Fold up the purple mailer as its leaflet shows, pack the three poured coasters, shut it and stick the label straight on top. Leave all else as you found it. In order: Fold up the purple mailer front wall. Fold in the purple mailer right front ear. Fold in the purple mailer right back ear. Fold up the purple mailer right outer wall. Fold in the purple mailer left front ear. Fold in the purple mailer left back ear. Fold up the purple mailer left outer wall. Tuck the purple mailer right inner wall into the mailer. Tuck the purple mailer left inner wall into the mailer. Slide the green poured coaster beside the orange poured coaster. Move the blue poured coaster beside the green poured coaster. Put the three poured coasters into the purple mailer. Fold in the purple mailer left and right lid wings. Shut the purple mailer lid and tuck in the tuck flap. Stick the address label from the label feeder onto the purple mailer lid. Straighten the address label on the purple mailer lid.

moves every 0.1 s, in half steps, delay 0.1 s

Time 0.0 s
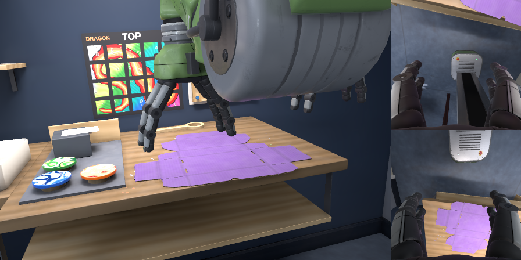C515 R568532405500600500409500459126t518426647i518574647m482574647r482426647e605497344 L494536373500600500591500540126t518574647i518426647m482426647r482574647e514499303

hold
R501494497 L499494498
R501480497e500480500 L499480498e500480500
R500462500e500464500 L502462499e500464500
R500452500e498454501 L502452499e500454500
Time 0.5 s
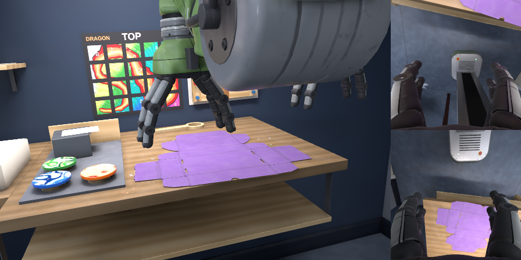C515 R568528405500600500409500459126t518426647i518574647m482574647r482426647e605493344 L494532373500600500591500540126t518574647i518426647m482426647r482574647e514495303

R502454499e500456500 L501454497e500456500
R501464497e502462499 L501462497e500462500
R501478497e502478499 L502478499e500476500
hold
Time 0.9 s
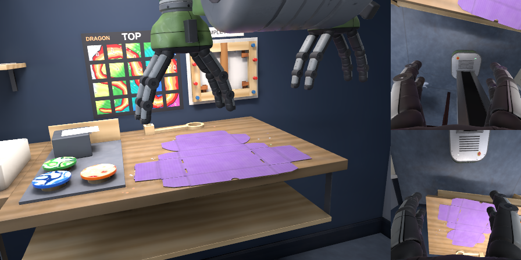C515 R568520405500600500409500459126t518426647i518574647m482574647r482426647e605485344 L494524373500600500591500540126t518574647i518426647m482426647r482574647e514487303

hold
hold
hold
hold
B502503494
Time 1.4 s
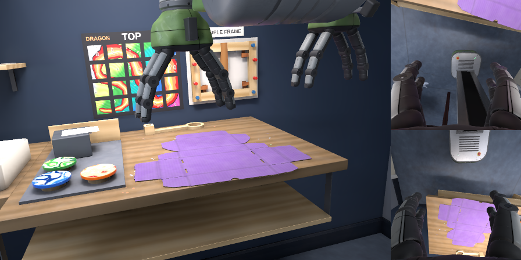C515 R568520405500600500409500459126t518426647i518574647m482574647r482426647e605485344 L494524373500600500591500540126t518574647i518426647m482426647r482574647e514487303

B508511480
L497500499 B517520461
B523528447
B526531442
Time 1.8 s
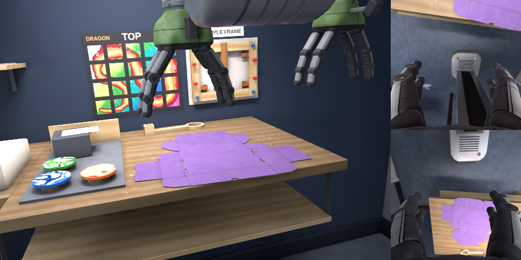C515 R570520406499600500405500469126t518426647i518574647m482574647r482426647e599485343 L493524382499600500595500531126t518574647i518426647m482426647r482574647e505487311

B524530445
B519523456
B511513473
hold
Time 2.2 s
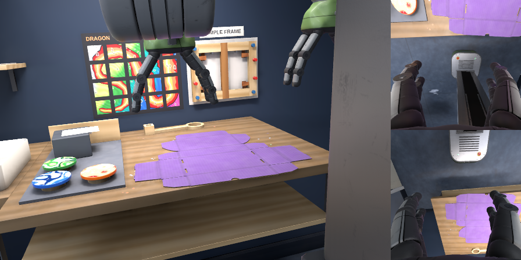C515 R567520411501600499402501481126t518426647i518574647m482574647r482426647e591485342 L487525396501600500598499518126t518574647i518426647m482426647r482574647e493487323

hold
hold
hold
hold
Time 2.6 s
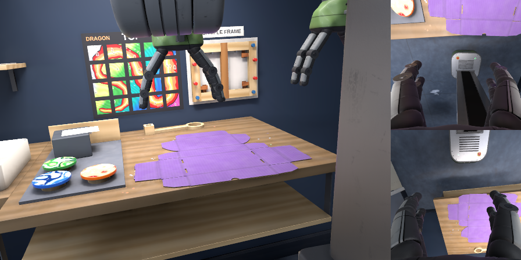C515 R571520409499600500402500482126t518426647i518574647m482574647r482426647e592485342 L492524395499600500598500518126t518574647i518426647m482426647r482574647e494487322

hold
hold
hold
hold
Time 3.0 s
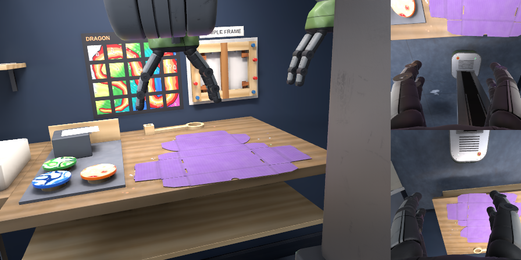C515 R568520410500600500402500482126t518426647i518574647m482574647r482426647e591485342 L489525396500600500598500518126t518574647i518426647m482426647r482574647e493487323

hold
R495514540 L495512540
R484528586 L484528586
R480534608 L480536608
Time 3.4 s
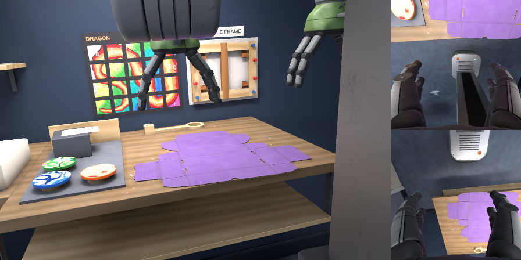C515 R568523417500600500402500482126t518426647i518574647m482574647r482426647e589487350 L489527403500600500598500518126t518574647i518426647m482426647r482574647e493488331

R481534605e476516588 L481534605e496514555
R488520566e486504554 L488520566e495502554
hold
hold
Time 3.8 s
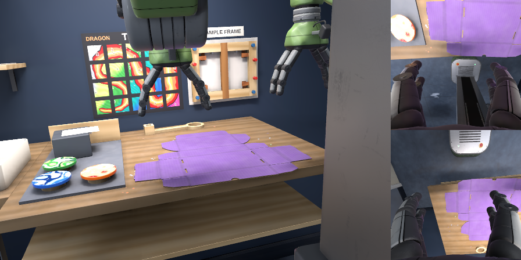C515 R565528433500600499402500482126t518426647i518574647m482574647r482426647e585489362 L485532419500600499598500518126t518574647i518426647m482426647r482574647e492489344

L503494487
R500498496
hold
L499504507
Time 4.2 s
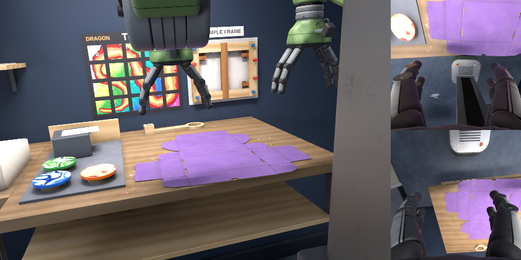C515 R565527431500600500402500482126t518426647i518574647m482574647r482426647e585489362 L486531417500600500598500518126t518574647i518426647m482426647r482574647e492490343

L498504505
hold
hold
hold
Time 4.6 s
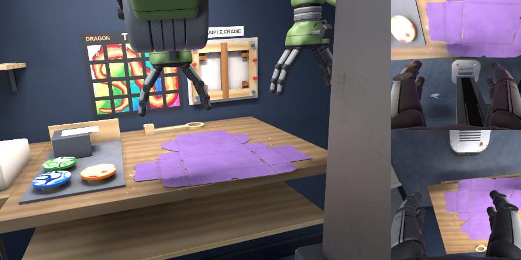C515 R565527432500600500402500482126t518426647i518574647m482574647r482426647e585489362 L486532418500600500598500518126t518574647i518426647m482426647r482574647e492490344

hold
hold
L496504500499500503500
L487508502501498506500
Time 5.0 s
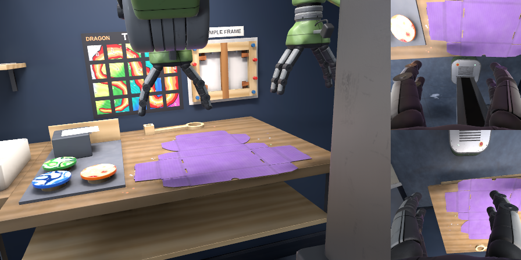C515 R565527432500600500402500482126t518426647i518574647m482574647r482426647e585489362 L485532418499600500598501518126t518574647i518426647m482426647r482574647e492490344

L480512501501496511500
L471516501501494515500
L463520502503494521500
L458522505503494525500e503510496
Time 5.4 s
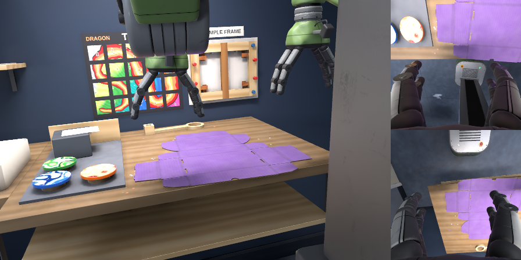C515 R565527432500600500402500482126t518426647i518574647m482574647r482426647e585489362 L479536419489599500597511522126t518574647i518426647m482426647r482574647e492492344

L450526507503492530500e503508496
L442526509508492534500e502512495
L436524511510494538500
L436520514513494540500
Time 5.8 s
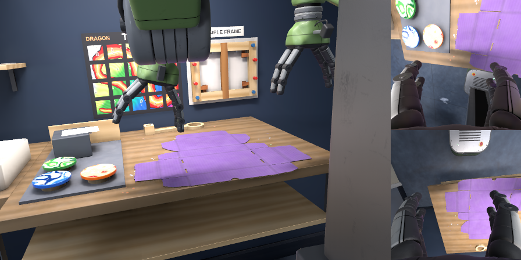C515 R565527432500600500402500482126t518426647i518574647m482574647r482426647e585489362 L466542421466594503590532528126t518574647i518426647m482426647r482574647e492495343

L434516519515496544500
L435512526519500547500
L440508532523504547500e504520489
L448502539526508548500
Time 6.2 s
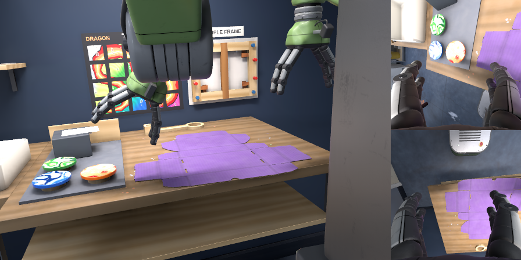C515 R565527432500600500402500482126t518426647i518574647m482574647r482426647e585489362 L452544427438577513576556534126t518574647i518426647m482426647r482574647e493500342

L459498544527514547500
L474496551530522543500
L493496557533530540500
L513498563533538535500
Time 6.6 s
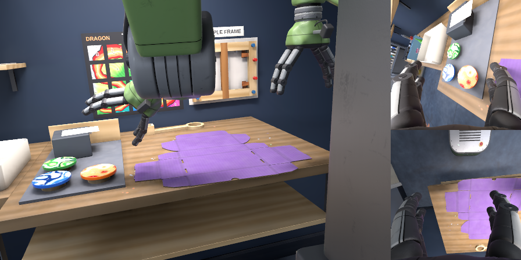C515 R565527432500600500402500482126t518426647i518574647m482574647r482426647e585489362 L445543438421549536561570538126t518574647i518426647m482426647r482574647e494505339

L536506565531546531500
L561516566528552524500
L584528561524558517500
L601534555518564509500
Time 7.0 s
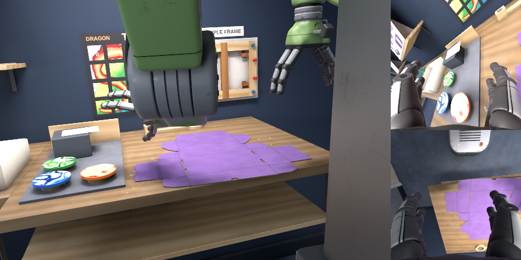C515 R565527432500600500402500482126t518426647i518574647m482574647r482426647e585489362 L456546454433525570560574531126t518574647i518426647m482426647r482574647e494510335

L609532549513568503500
L607518545509566500500
L601500546506564499500
L591482544504562500500
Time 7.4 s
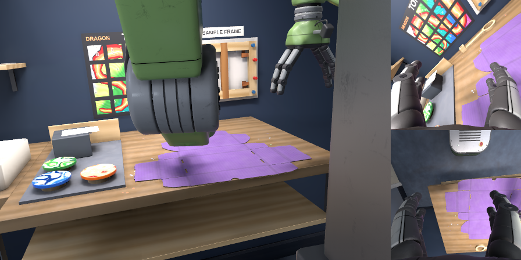C515 R565527432500600500402500482126t518426647i518574647m482574647r482426647e585489362 L480550465471519594567574506126t518574647i518426647m482426647r482574647e494513334

L585474536504560503500
L582472526503560505500
L587474517498560510500
L593482512496562520500
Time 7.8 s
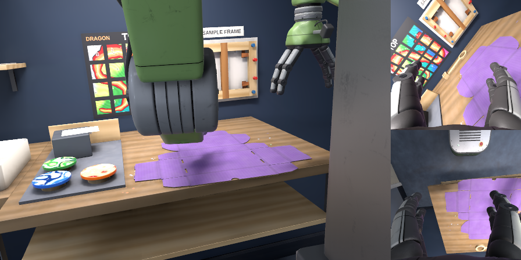C515 R565527432500600500402500482126t518426647i518574647m482574647r482426647e585489362 L499545472512518598561576479126t518574647i518426647m482426647r482574647e493513337

L598490510495566531500
L598500505494568543500
L591510500493568550500
L578520491491568554500
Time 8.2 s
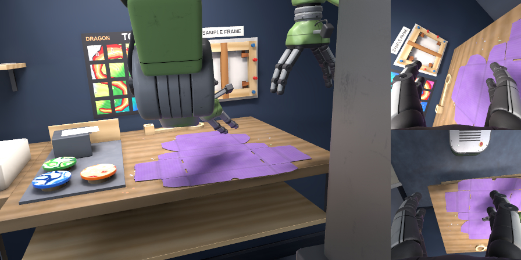C515 R565527432500600500402500482126t518426647i518574647m482574647r482426647e585489362 L520546473548532582521587454126t518574647i518426647m482426647r482574647e493509347

L558526482489564554500
L536528478487560555500
L514530475487554555500
L496526473486550554500
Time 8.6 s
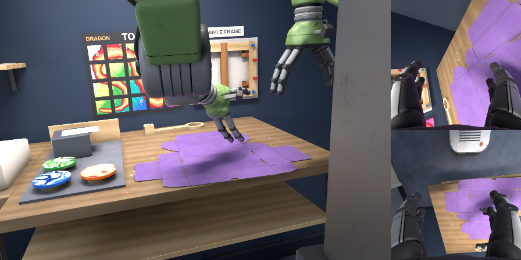C515 R565527432500600500402500482126t518426647i518574647m482574647r482426647e585489362 L529554468559560554465579450126t518574647i518426647m482426647r482574647e493504358

L480522474484546553500
L468516476483542551500
L458508478484536548500
L450502480484532544500
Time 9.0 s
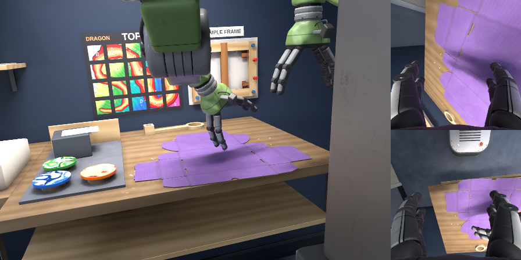C515 R565527432500600500402500482126t518426647i518574647m482574647r482426647e585489362 L523558463545585528426553459126t518574647i518426647m482426647r482574647e494498368

L446494482485530541500
L446488484485526538500
L447484488486522536500
L450482489487518533500
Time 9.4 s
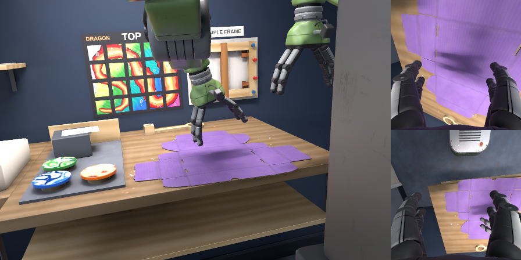C515 R565527432500600500402500482126t518426647i518574647m482574647r482426647e585489362 L511557459523597511408526471126t518574647i518426647m482426647r482574647e494492374

L455480491490516529500
L461480493490514525500
L468482494492510520500
L475482494495508516500
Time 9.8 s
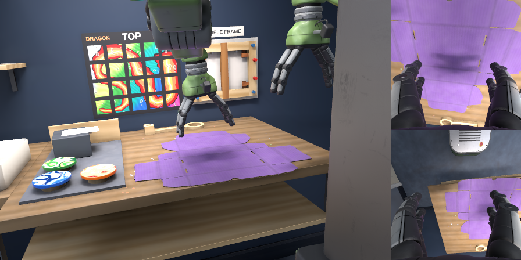C515 R565527432500600500402500482126t518426647i518574647m482574647r482426647e585489362 L501554457506600503402506479126t518574647i518426647m482426647r482574647e495489378

L481488494495506512500
L487492497
L495496498499500503500
hold
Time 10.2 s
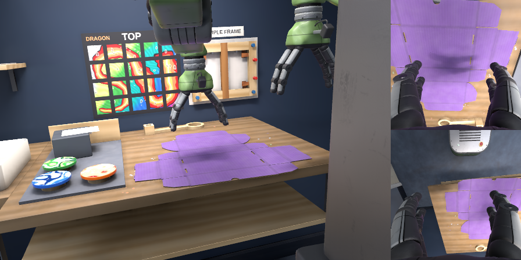C515 R565527432500600500402500482126t518426647i518574647m482574647r482426647e585489362 L498552457500600500402500482126t518574647i518426647m482426647r482574647e495487379

hold
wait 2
L500498496
L499496494
L499496494
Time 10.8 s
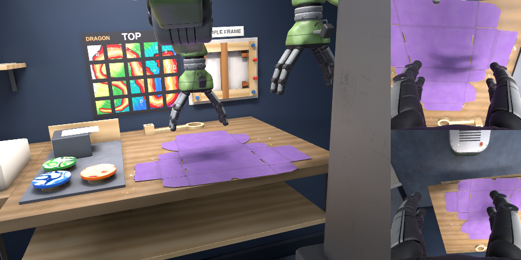C515 R565527432500600500402500482126t518426647i518574647m482574647r482426647e585489362 L498552456500600500402500481126t518574647i518426647m482426647r482574647e495488379

L500496496
hold
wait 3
R503502496500500496500
R509508496502500490500
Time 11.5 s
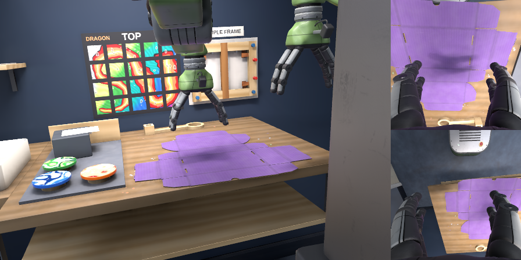C515 R565527432500600500402500482126t518426647i518574647m482574647r482426647e585489362 L498552456500600500402500481126t518574647i518426647m482426647r482574647e495488378

R513516496504500485500
R519520493504500480500
R525524492506498475500
R530524492507498470500
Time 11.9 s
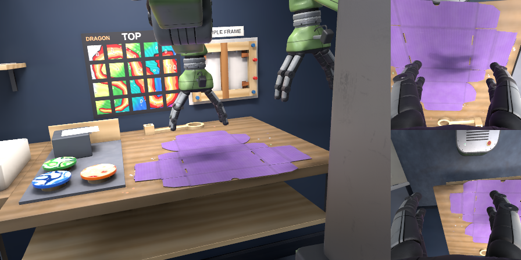C515 R569531432512599502403513481126t518426647i518574647m482574647r482426647e585491360 L498552456500600500402500481126t518574647i518426647m482426647r482574647e495488378

R534524492509496464500
R539522494513494458500
R543516497516492452500
R544506498521490447500
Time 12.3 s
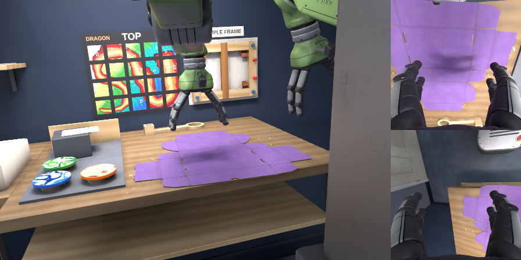C515 R577536431539591511411540480126t518426647i518574647m482574647r482426647e585495355 L498552456500600500402500481126t518574647i518426647m482426647r482574647e495488378

R540494500524486444500
R535482503528480439500
R526466507533474437500e515528468 Le499498503
R511452508537468435500e521528465 Le499496503
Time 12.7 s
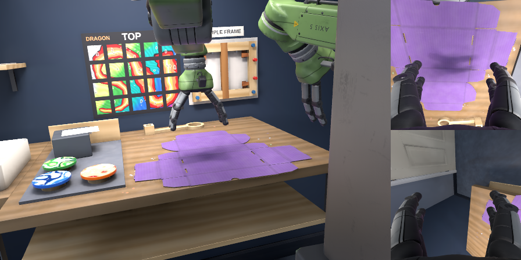C515 R586533433570564533438577483126t518426647i518574647m482574647r482426647e588499348 L498552456500600500402500481126t518574647i518426647m482426647r482574647e495487378

R489434510542460432500
R461418511545450429500
R427412514541438424500
R402424517527436424500
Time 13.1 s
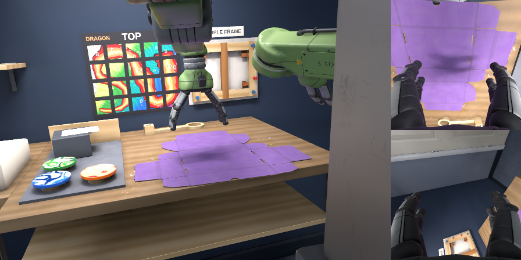C515 R582517436572510569487599499126t518426647i518574647m482574647r482426647e595503341 L498552456500600500402500481126t518574647i518426647m482426647r482574647e495487379

R392448524511442428500
R388470531500448428500
R386488532493454428500
R382504527491456427500
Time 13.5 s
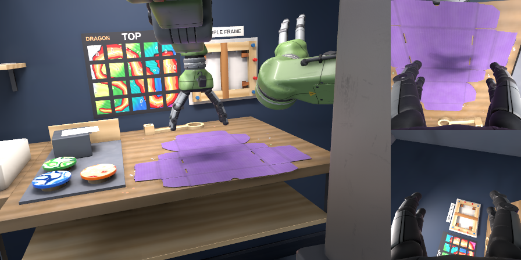C515 R557506443533476591537592511126t518426647i518574647m482574647r482426647e596504340 L498552456500600500402500481126t518574647i518426647m482426647r482574647e495487379

R376518519491454427500
R375534508491452427500
R373550496492452426500
R374566484494450425500
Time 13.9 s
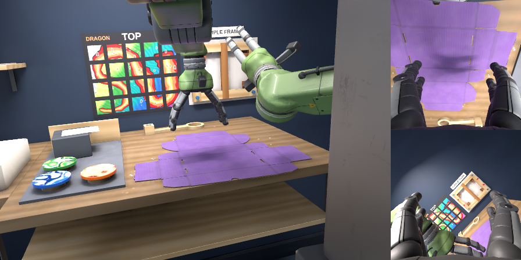C515 R529511446489475596574562525126t518426647i518574647m482574647r482426647e595504341 L498552456500600500402500481126t518574647i518426647m482426647r482574647e495487379

R379580471494448425500
R388590457497446426500
R397592450498444428500
R407584448501444430500
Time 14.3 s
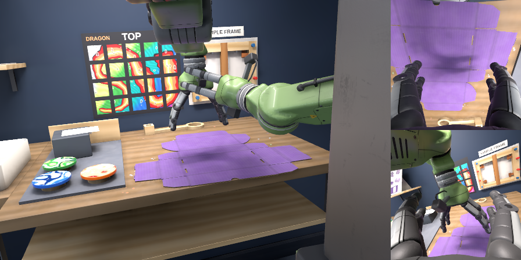C515 R503529438446495584582518554126t518426647i518574647m482574647r482426647e594504342 L498552456500600500402500481126t518574647i518426647m482426647r482574647e495487379

R415568450508444434500
R424554455514444437500
R435538458517444440500
R445528460519444444500
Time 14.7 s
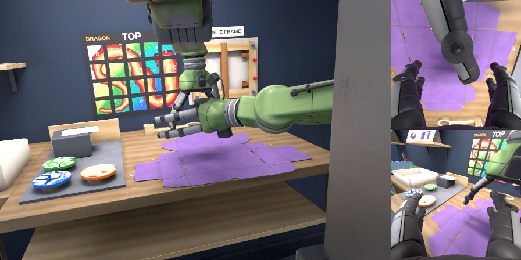C515 R485544427421522558554479582126t518426647i518574647m482574647r482426647e592513343 L498552456500600500402500481126t518574647i518426647m482426647r482574647e495487379

R459526462520442446500
R476526465521442447500
R493524468520444450500
R506522471519444453500
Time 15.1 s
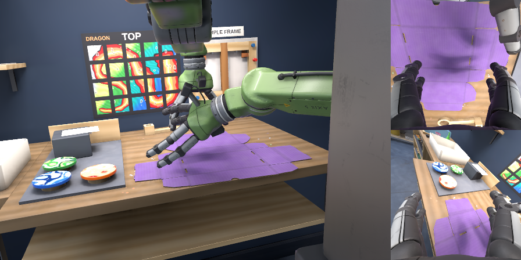C515 R478552418417548529504453588126t518426647i518574647m482574647r482426647e586513349 L498552456500600500402500481126t518574647i518426647m482426647r482574647e495487378

R518520473520444454500
R528516480519444457500
R539512483515446459500
R546508489515448462500
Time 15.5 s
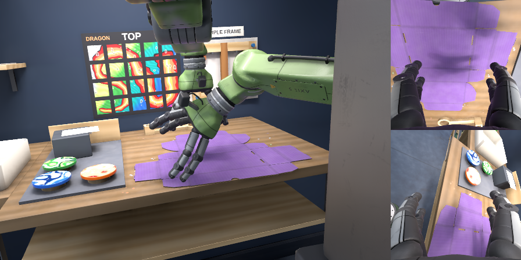C515 R483558412429571506455448572126t518426647i518574647m482574647r482426647e581511354 L498552456500600500402500481126t518574647i518426647m482426647r482574647e495487378

R552504492515448462500
R556500497514450464500
R561496501510454466500
R560492504509456469500
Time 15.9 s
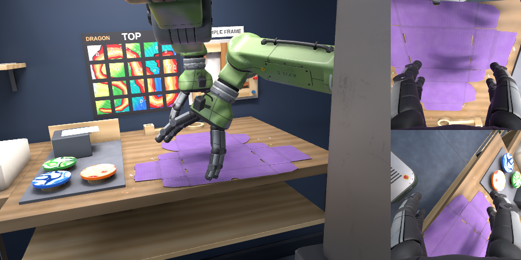C515 R495560410451587493420459544126t518426647i518574647m482574647r482426647e578508359 L498552456500600500402500481126t518574647i518426647m482426647r482574647e495487378

R560488508507458470500
R560486508506462472500
R557484512506464475500
R554482511504468476500
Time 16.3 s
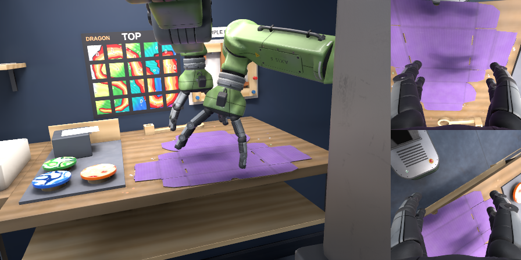C515 R509558412474596487404476515126t518426647i518574647m482574647r482426647e575505362 L498552456500600500402500481126t518574647i518426647m482426647r482574647e495487378

R549480514503470479500
R544480512502474481500
R539480512503478483500
R536484509502480486500
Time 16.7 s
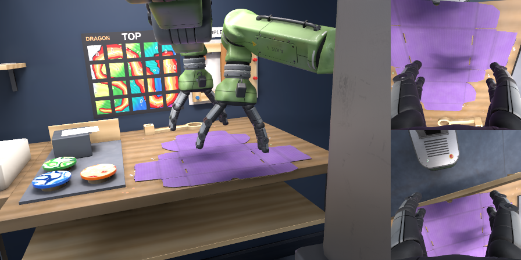C515 R519555415491599486401490494126t518426647i518574647m482574647r482426647e574502365 L498552456500600500402500481126t518574647i518426647m482426647r482574647e495487378

R529486508501484488500
R523488506500488491500
R518492505501492493500
R510496502500494496500
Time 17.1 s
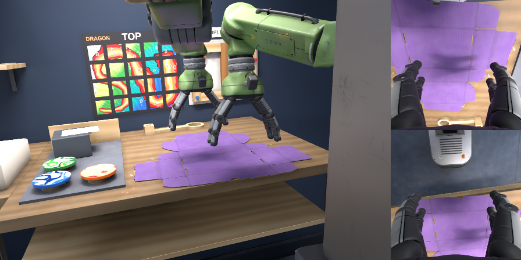C515 R525552417500599486401498483126t518426647i518574647m482574647r482426647e573501366 L498552456500600500402500481126t518574647i518426647m482426647r482574647e495487378

R504498498
hold
R501498497
hold
hold
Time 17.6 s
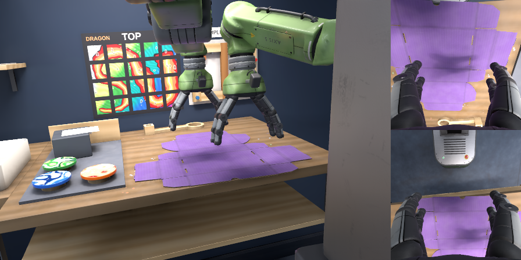C515 R526552417502599486402499482126t518426647i518574647m482574647r482426647e573500366 L498552456500600500402500481126t518574647i518426647m482426647r482574647e495487378

hold
hold
R501498497
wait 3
Rt500509504i500495502m500495502r500505502
Rt500540510i500477508m500477508r500523508
Rt500572506i500454510m500454510r500546510
Rt500593487i500441506m500441506r500559506
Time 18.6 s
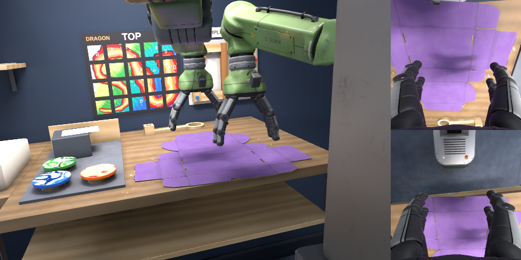C515 R526552417502599486402499482078t518462657i518556653m482556653r482444653e573500366 L498552456500600500402500481126t518574647i518426647m482426647r482574647e495487378

Rt500580474i500458503m500458503r500542503
Rt500547476
Rt500524483i500486499r500507500
Rt498511491i500483497m500495498r500505498
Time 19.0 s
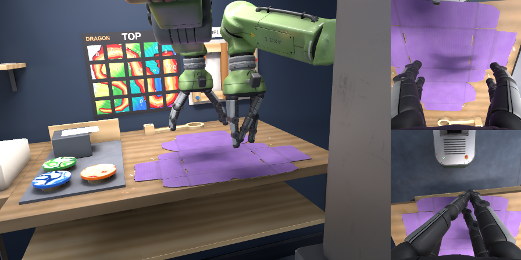C515 R526552417502599486402499482000t518523644i518533658m482515657r482485657e573500366 L498552456500600500402500481126t518574647i518426647m482426647r482574647e495487378

Rt493504495i500472488m500488489r500508490
Rt488491500i500473471m500493472r500511472
Rt485478503i500483456m500500461r500500457
Ri500487461m500503462r500496461
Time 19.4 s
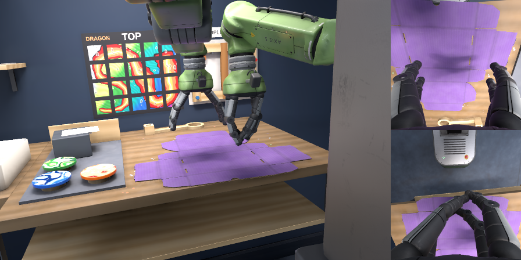C515 R526552417502599486402499482000t506514644i518515639m482506634r482494634e573500366 L498552456500600500402500481126t518574647i518426647m482426647r482574647e495487378

Rt496489500m500504475r500496478
Rt497494499i500503490m500504490r500497493
Rt498497499i500501494m500504496r500498497
R501500497502502499500t498498500i500500496 L501500497
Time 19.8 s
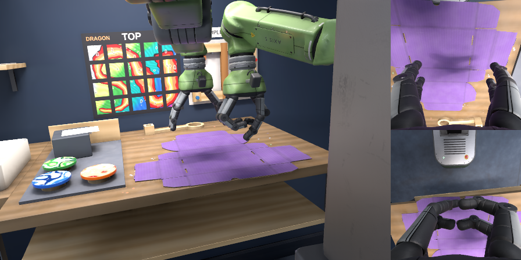C515 R526552417502599486402499482000t501499646i518512611m482510609r482490611e573500366 L498552456500600500402500481126t518574647i518426647m482426647r482574647e495487378

R507512496503524496500t499500501i500500498m500501499r500499497 L499520498
R519530497504554494500t500500501 L497550499500502500500
R526542498505572493500t500500501 L497570499
R528546497505576493500t500501500i500499499 L498574501
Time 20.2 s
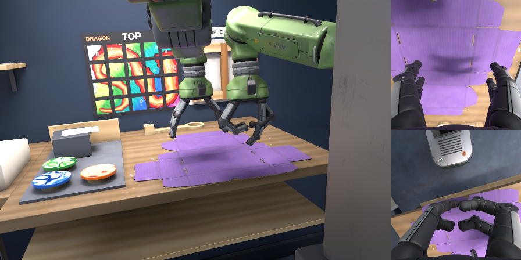C515 R529557417502599488401503515000t500499647i518512609m482511608r482489608e575502364 L498561456500600500402500482126t518574647i518426647m482426647r482574647e495490379

R528546497507576492500t500501500 L500574500501500502500
R528544497507578492500 L499572498
R526544498508578494500 L499556498
R526544498508576494500 L499534498
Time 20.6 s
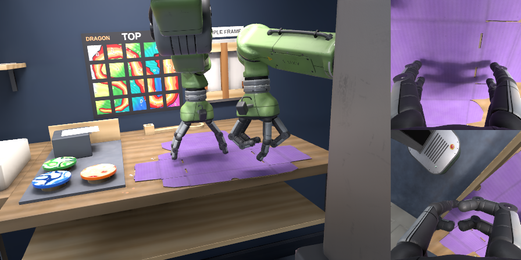C515 R535567417501600492425506566000t500500647i518511608m482511608r482489608e579504360 L498576457500600499402500482126t518574647i518426647m482426647r482574647e495492382

R519530497504554496500 L501514497
R508512498
R501502497502504499500 L514500497
L532500498
